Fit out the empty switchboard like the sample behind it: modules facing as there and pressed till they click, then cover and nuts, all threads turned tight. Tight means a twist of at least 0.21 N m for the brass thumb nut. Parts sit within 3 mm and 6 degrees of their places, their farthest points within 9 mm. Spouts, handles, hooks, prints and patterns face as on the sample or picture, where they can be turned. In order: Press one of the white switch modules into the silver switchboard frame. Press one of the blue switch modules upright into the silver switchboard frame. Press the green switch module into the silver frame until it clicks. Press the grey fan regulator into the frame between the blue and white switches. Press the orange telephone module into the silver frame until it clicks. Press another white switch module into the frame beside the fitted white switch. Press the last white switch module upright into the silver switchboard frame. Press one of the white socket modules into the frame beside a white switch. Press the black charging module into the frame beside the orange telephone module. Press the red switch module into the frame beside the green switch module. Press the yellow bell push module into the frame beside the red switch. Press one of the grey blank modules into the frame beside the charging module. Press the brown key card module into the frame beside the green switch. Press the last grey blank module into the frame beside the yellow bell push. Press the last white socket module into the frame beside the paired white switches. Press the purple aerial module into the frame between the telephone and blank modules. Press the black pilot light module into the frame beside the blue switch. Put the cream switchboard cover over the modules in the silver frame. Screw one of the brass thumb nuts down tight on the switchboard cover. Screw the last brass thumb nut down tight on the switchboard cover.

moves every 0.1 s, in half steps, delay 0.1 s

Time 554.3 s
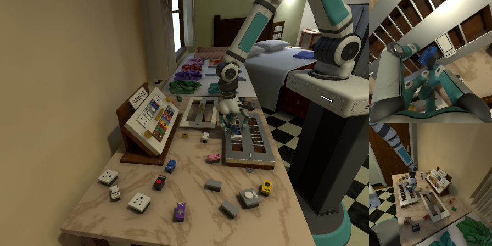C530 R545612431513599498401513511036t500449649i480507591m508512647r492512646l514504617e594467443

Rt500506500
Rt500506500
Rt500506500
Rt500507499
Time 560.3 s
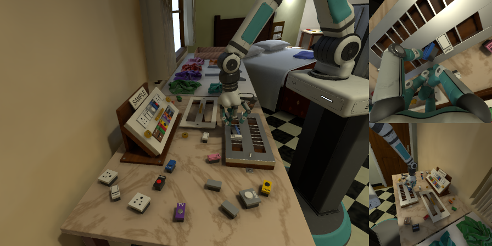C530 R545604431513599498401513511028t500462644i480507591m508511646r492511647l514504617e600463444

Rt500497502
R502498501500498500500
R502496501499494502500
R502494501498482501500
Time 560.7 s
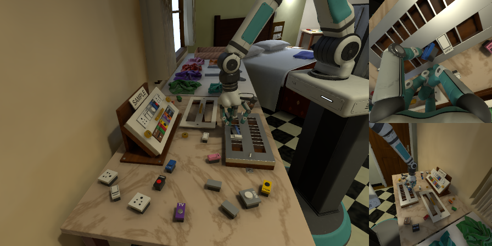C530 R546604431513599499401513510030t500458646i480507591m508511646r492511647l514504617e600463444

R504490501497466503500t500499500
R504488501496448505500
R506488502495432505500
R506490500493424502500
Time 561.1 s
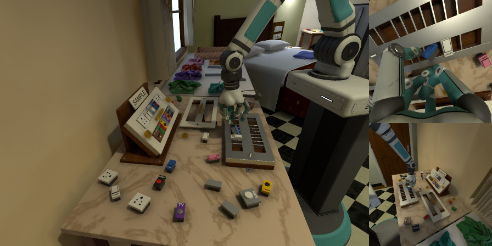C530 R546602430510599500403510478031t500457646i480507591m508511646r492511647l514504617e602461444

R506490500491424502500
R506492500491424502500
R506496502491424502500
R504498499492422500500
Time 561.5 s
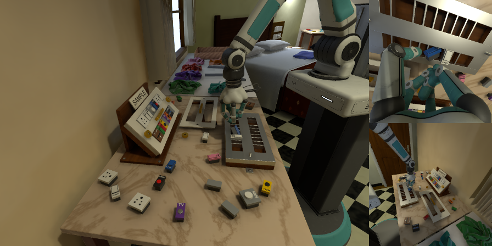C530 R547601430509600499431505427031t500457646i480507591m508511646r492511647l514504617e605460445

R504498499492422498500
R506498500493424496500
R506498502493424496500
R506498502493424496500
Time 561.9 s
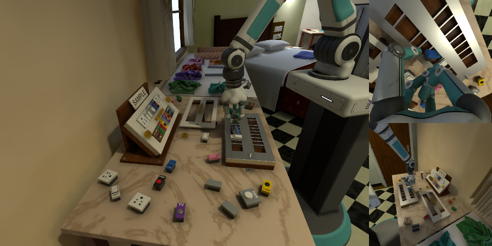C530 R548601430512599499484501401031t500457646i480507591m508511646r492511647l514504617e605460444

R506498500493424494500
R504498499496422493500
R504498499496422493500
R504500499498424493500
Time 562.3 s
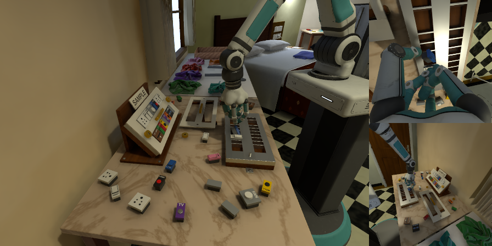C530 R549601429516599503542496409031t500457646i480507591m508511646r492511647l514504617e603461443

R506500500498424491500
R507502498500424492500
R506504500502424492500
R506504500502424492500
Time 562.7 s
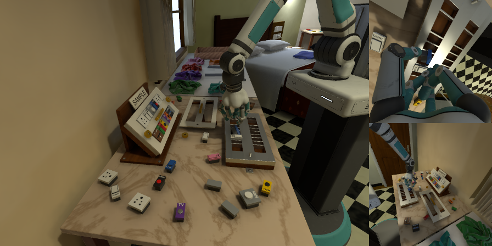C530 R550601429518598513585491448031t500457646i480507591m508511646r492511647l514504617e602462441

R504506499502424492500
R507508498504434495500
R506506500504448495500
R504504501503466497500
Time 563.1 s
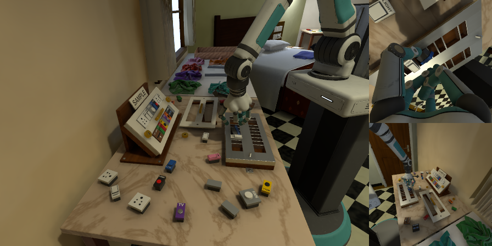C530 R551603429513596524599487499031t500457646i480507591m508511646r492511647l514504617e602463437

R504504501502482501500
R501502502500494500500
hold
R501498502
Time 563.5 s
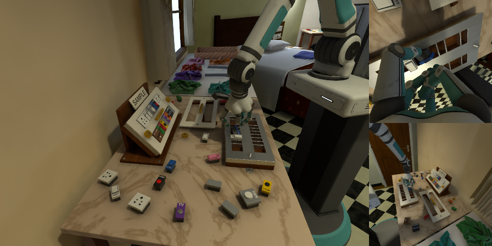C530 R551604429511596526598486511031t500457646i480507591m508511646r492511647l514504617e602463436

hold
hold
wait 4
R501502502
R503514505
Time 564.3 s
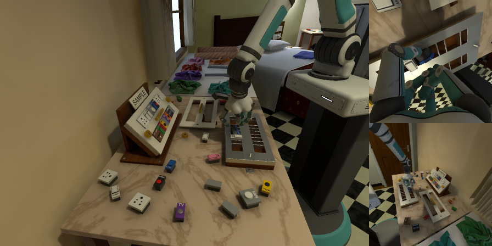C530 R551604429511596526598486511031t500457646i480507591m508511646r492511647l514504617e602463436

R506528510
R506528510
R502522509499498502500
R498514506
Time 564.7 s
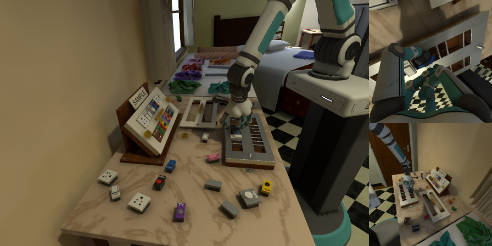C530 R552609430511596526598485510031t500457646i480507591m508511646r492511647l514504617e599465435

hold
R499500502
hold
hold
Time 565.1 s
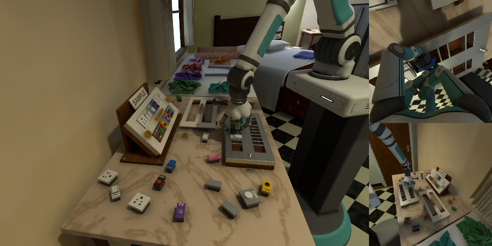C530 R551611430510596526598486511031t500457646i480507591m508511646r492511647l514504617e598466435

Rt500503501r499500500
Rt500502502
hold
Rt500502502
Rt500504501r499500500
Rt500504500
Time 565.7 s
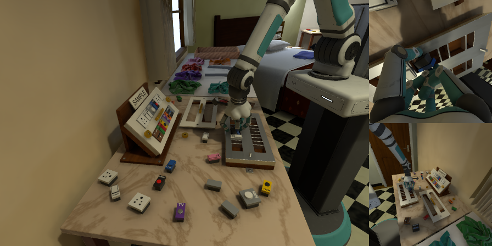C530 R551611430510596526598486511030t500459648i480507591m508511646r492512647l514504617e598466435

Rt500506499
hold
Rr501500500
hold
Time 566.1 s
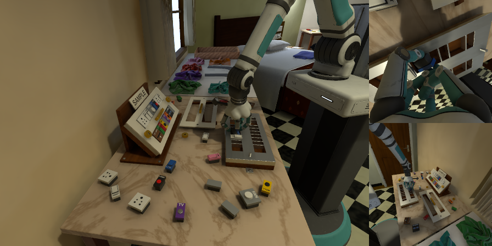C530 R551611430510596526598486511026t500465648i480507591m508511646r491512647l514504617e598466435

Rt500502500r501499500
Rt500503499r501498499
Rt500507498r501497499
Rt500508497
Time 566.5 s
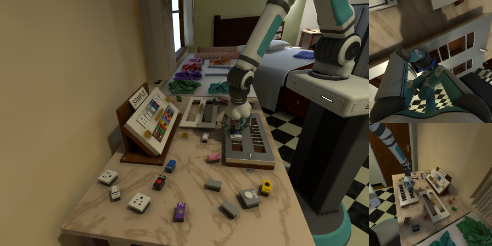C530 R551611430510596526598486511025t500467648i480507591m508511646r492512647l514504617e598466435

Rt500508497r501496498
Rt500508497
Rt500508497m500499500
Rt500508497m500498500r500494497
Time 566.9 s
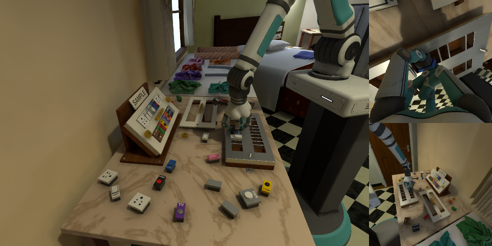C530 R551611430510596526598486511024t500470647i480507591m508512647r491513648l514504617e598466435

hold
hold
hold
hold
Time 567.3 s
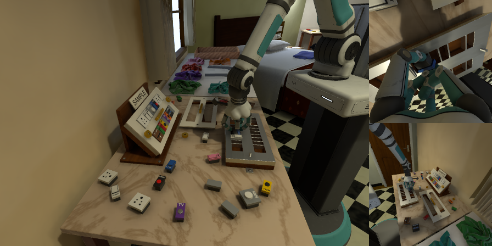C530 R551611430510596526598486511024t500471647i480507591m508513647r491514647l514504617e598466435

hold
R501494502
R501490502
R501484502
R502476501
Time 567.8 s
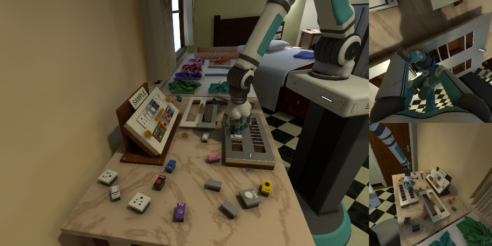C530 R551610430510596526598486511024t500471647i480507591m508513647r490514647l514504617e598466435

R502470501
R501462502
R501458502
R501474502
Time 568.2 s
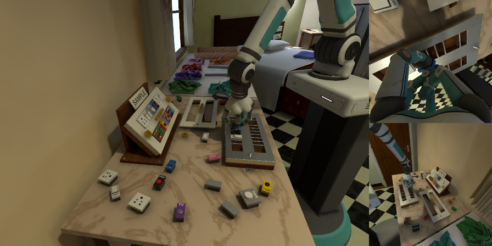C530 R551604430510596526598486511024t500471647i480507591m508513647r490514647l514504617e603463437

R501492502
hold
hold
R496498499498506499500
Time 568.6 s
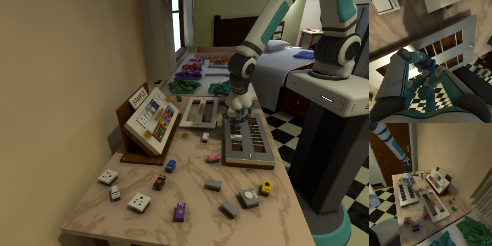C530 R551600430510596526598486511024t500471647i480507591m508513647r490514647l514504617e605461437

R489498495494514498500
R472498488487530501500
R455498482481548501500
R440498476476562504500
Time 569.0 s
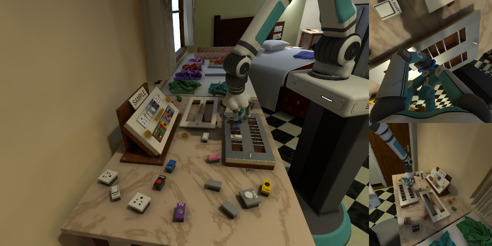C530 R548600428514597520599486500024t500471647i480507591m508513647r490514647l514504617e602462438

R435502472473570507500
R434512470472574511500
R434524468473574515500
R434538468476574518500
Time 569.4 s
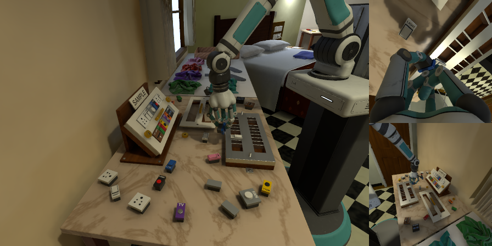C530 R534602421513599494587486453024t500471647i480507591m508513647r490514647l514504617e595467441

R436548468480572521500
R444552470484564522500
R455548475488554520500
R472536482492538514500
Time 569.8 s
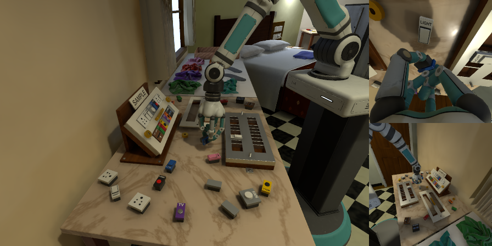C530 R518612413490597477553486416024t500471647i480507591m508513647r490514647l514504617e588472441

R486524490495520509500
R496510499499508504500
hold
R502498501499500502500
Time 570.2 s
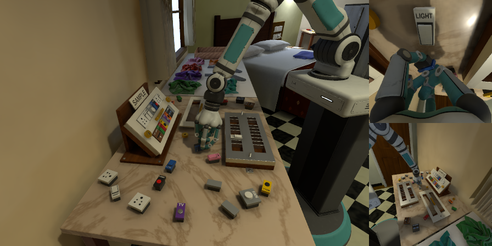C530 R514618410479595477537486408024t500471647i480507591m508513647r490514647l514504617e585476439

hold
hold
R501506502t500508499r502497499l504501495
R501516502t500515496m501496498r503495498
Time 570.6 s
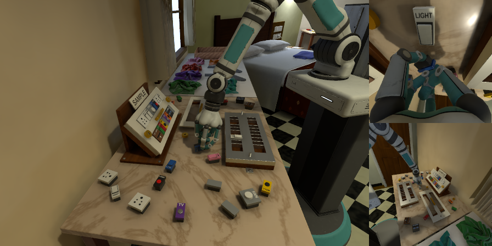C530 R514618410479595477537486408024t500471647i480507591m508513647r490514647l514504617e585476439

R501516502t500521492m502495497r504492497
R501510502t500525487m501493496r504488495
Rm500489495r504483493
Rm499484493r502479490
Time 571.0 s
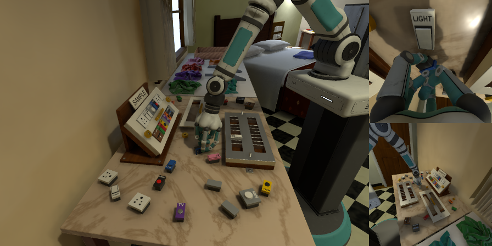C530 R513621410478595477537486408025t500477647i480507591m510516648r492518649l514504617e583477438

hold
hold
Rt500487499m502502500r500500501
Rt500484499m503505500
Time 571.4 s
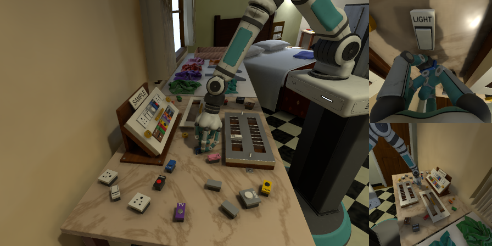C530 R513621410478595477537486408024t500476647i480507591m509516647r492517649l514504617e583477438

Rt500487497m504507501r501502501
Rt500481499m502504501r500502500
Rt500479500m501500499r497501498
Rt500485502m500498499r495501499
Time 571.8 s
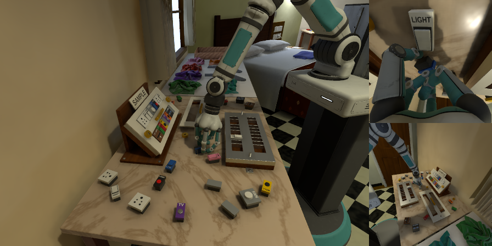C530 R514622410479595477537486408040t500459644i480507591m513521648r493518649l514504617e583478438

Rr496500498
Rr497500499
Rt500500501m500499500
Rt500501502
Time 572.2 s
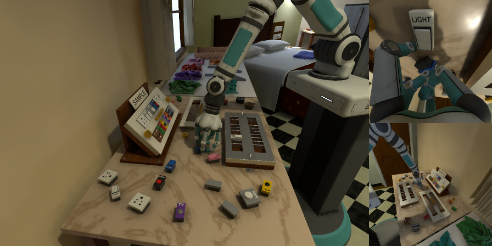C530 R514621410478595477537486408050t500445646i480507591m513519647r488518647l514504617e583478438

Rt500502501
hold
R502500501t500502499
R504494501t500501498
R505484504t500501498
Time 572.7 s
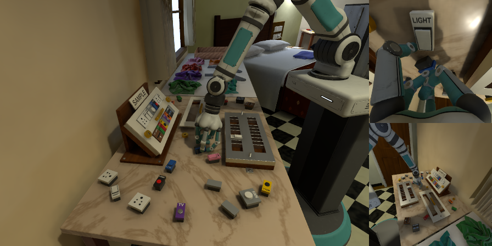C530 R514621410478595477537487408049t500447647i480507591m513518647r487518647l514504617e583477438

R506472508t500498500
R508464510500502500500
R503470505504512493500t500498501
R499482498506524487500
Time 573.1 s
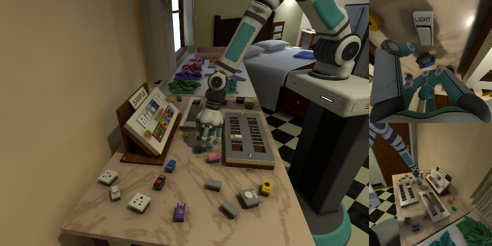C530 R515616411478595477536486408049t500446646i480507591m513518647r487518647l514504617e587474439

R493488494506534487500
R492488492506544491500
R494488492505550495500
R494490492504550501500
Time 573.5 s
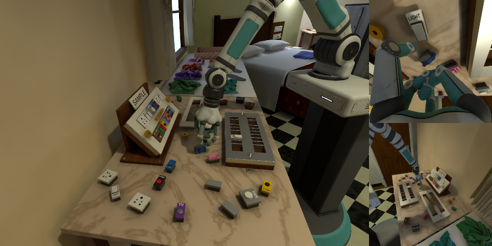C530 R514613410482598487511489401050t500445646i480507591m513518647r487518647l514504617e588473437

R494494492505548505500
R494498492504546507500
R493498494506544508500
R495500495508544508500
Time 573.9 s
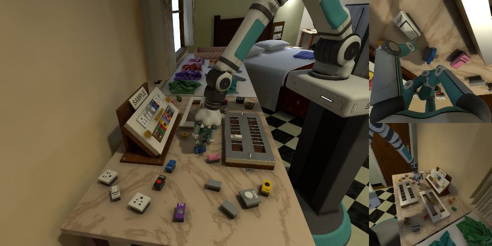C530 R512612409477597498475492403050t500445646i480507591m513518647r487518647l514504617e589474433

R496502493508542510500
R496502493509540511500
R496502493511540511500
R494504492513546512500
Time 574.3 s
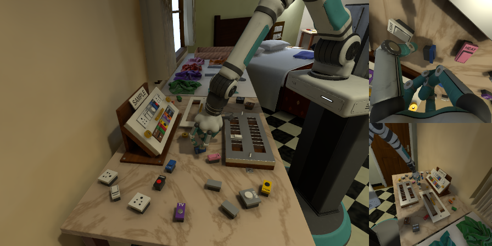C530 R510613407471595513447495415050t500445646i480507591m513518647r487518647l514504617e589476427

R492506492519554513500
R491508489523556515500
R491508489522552512500
R494508492518544509500
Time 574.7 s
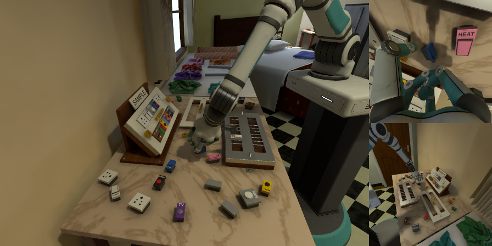C530 R508614405472589537419499441050t500445646i480507591m513518647r487518647l514504617e586484418

R497506497513530506500
R498502499508516502500
hold
R501498502500502500500
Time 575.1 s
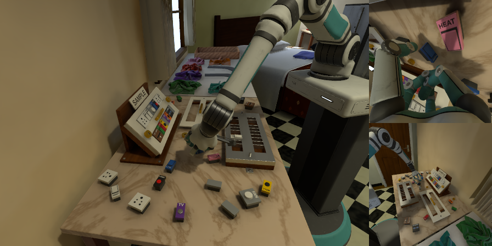C530 R507615404479583552407500463050t500445646i480507591m513518647r487518647l514504617e582493412

R502498501
hold
R500506506l502501497
R495520517
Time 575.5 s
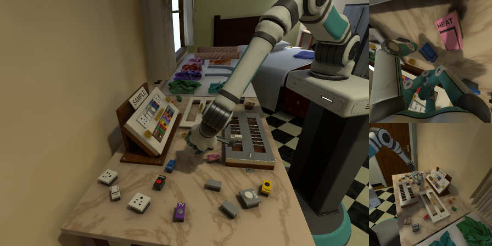C530 R507616404480583552407500464050t500445646i480507591m513518647r487518647l514504617e582493412

R493530525
R494526521
R497516512
R498504506
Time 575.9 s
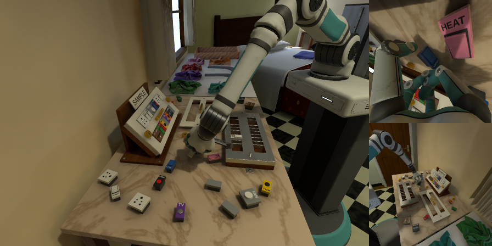C530 R506621408480583552407500463050t500445646i480507591m513518647r487518647l514504617e580496413

Rm502501500
Rm503502500
Rm504501501
Rt500505500m502501501r501498500
Rm500498500
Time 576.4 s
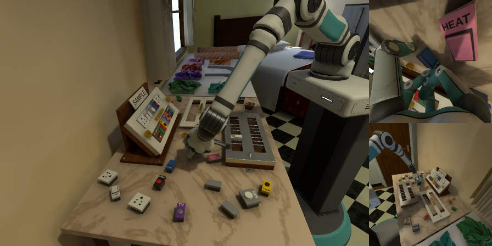C530 R505622409479583552407500463050t500445646i480507591m512518646r487518647l514504617e579497413

Rt500505500
Rt500505500m500498500r501498500
Rt500504500m500498500
Rt500504500m499498500r501498500
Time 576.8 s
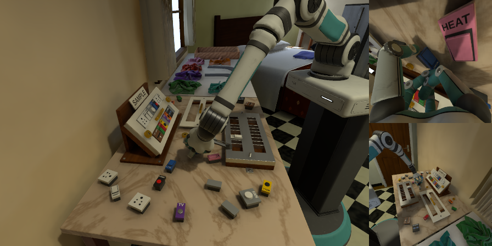C530 R505622409479583552407500463043t500451647i480507591m512516646r488516647l514504617e579497413

Rt500504500r501499500
Rt500504500m499499500r501499500
Rt500504500m498499500r501499500
Rt500505500
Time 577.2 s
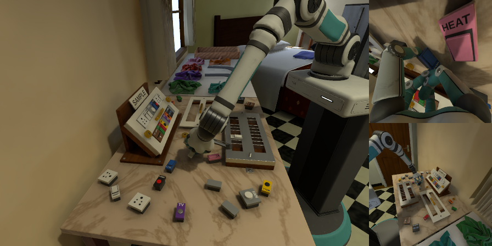C530 R505622409480583552407500463037t500456647i480507591m511515646r489514647l514504617e579497413

Rt500505499r501498500
Rt500507499m499498500r502498500
Rm500497500
Rt500506499m501497500
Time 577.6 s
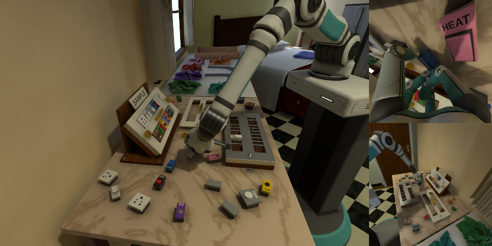C530 R505622409479583552407500463034t500460647i480507591m510516647r490513648l514504617e579497413

Rt500506498r502497498
Rr502496498
Rt500506498m501497500
Rr502496498
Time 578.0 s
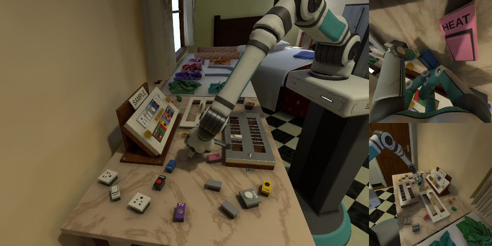C530 R505622409479583552407500463033t500460646i480507591m510516647r491513647l514504617e579497413

Rt500506499
R501500502
hold
hold
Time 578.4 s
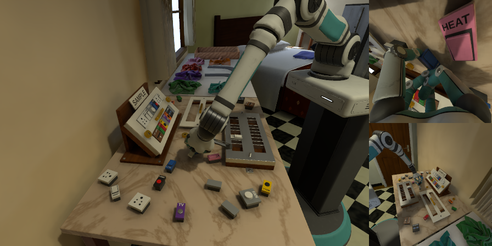C530 R505622408479583552407500463033t500460647i480507591m510516648r491512647l514504617e579497413

hold
R501486502
R501474504
R501478504494500498500t500505499r500498499
R501490504485500494500t500506499r500497499
